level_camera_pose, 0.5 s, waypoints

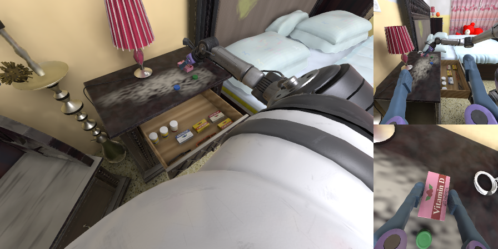R -5 448 743, -47 71 53, 74 -1 67, 45. L -411 190 230, 76 7 64, 64 -23 -73, 100. Camera 648, 0 81 59, 100 0 0
R499612436453571553574499567045 L397547308576507564564477427100

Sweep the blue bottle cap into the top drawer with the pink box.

R505617428453571553574499567044
